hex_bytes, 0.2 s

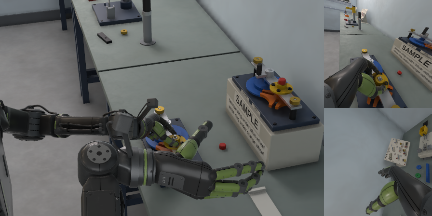R 109 545 719, 75 -4 66, 65 21 -73, 96, tips 15 -12 123, 21 106 124, 4 106 125, -13 107 122, -28 104 102. L 24 942 1292, 73 68 6, 9 -1 -100, 23, tips 16 -21 124, 16 -73 125, 7 -44 67, -10 -41 58, -22 -40 53. Base. Camera 1027, -1 54 84, 100 1 0

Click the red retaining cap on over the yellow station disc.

80080080080080080000080080080080080080080080080080080080080080080080A8007F3800800800C017F38007FF8008008008008028297FC7FC8117FF7FB80E800800800
